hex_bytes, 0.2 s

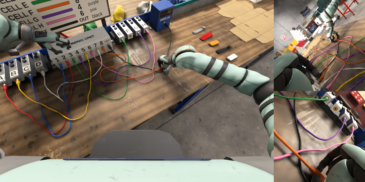R 138 524 407, 0 100 0, -42 0 91, 2, tips 15 27 90, 16 48 92, 6 36 56. L -317 384 397, 29 95 9, -91 30 -28, 14, tips 14 -21 90, 14 -58 92, 5 -36 62. Base. Head 0 57. Camera 526, 0 89 45, 100 0 0

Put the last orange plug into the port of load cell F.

80980570F800800800FFF8008008008008008008008017EE800800800800800800D41800800800800800800800800800800800800800800
